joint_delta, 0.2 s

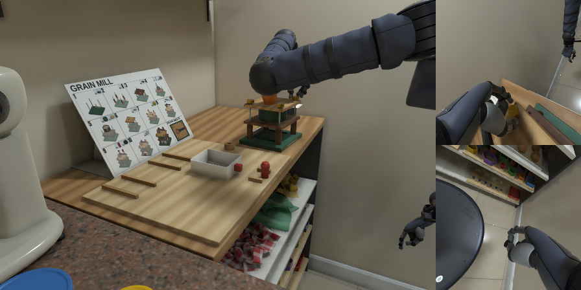R joints -24 12 -9 50 21 -10 -6, 96 -291 487, -37 0 -93, 93 0 -37, 0, tips 32 78 95, 29 110 121, 5 40 64, -10 37 59, -22 37 54. L joints 69 26 -66 95 83 -67 -40, 530 -13 1074, 23 -3 -97, 12 99 0, 32, tips 15 -23 125, 24 -70 125, 6 -70 126, -10 -40 66, -21 -39 59. Torso joints 799. Camera -155 956 1308, 71 -61 -35, -65 -76 -1

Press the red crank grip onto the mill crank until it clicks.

R500501499499501500500500t501500500i500500500m500500500r500500500l500500500 L493501498501495505498499t500500500i500500500m500500500r500500500l499500500
